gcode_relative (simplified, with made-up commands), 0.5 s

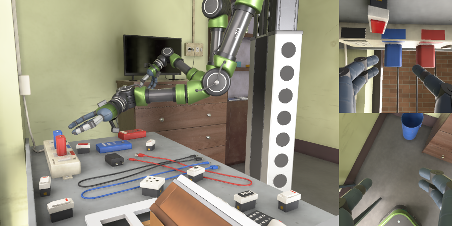R 443 -448 903, 41 -26 -87, -62 -79 -6, 82, tips 0 -50 145, 12 49 146, -12 49 146. L 691 264 811, 83 35 -43, -36 93 7, 59, tips 0 39 145, 12 -37 146, -12 -37 147. Base. Camera 481 1159 1003, -11 -98 -16, -99 11 0

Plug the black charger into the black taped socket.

T1 G91 G1 X0.0 Y0.0 Z0.0 A0.0 B0.0 C0.0 S82.0
T2 G91 G1 X-32.8 Y15.5 Z4.8 A12.7 B29.6 C-8.8 S59.4
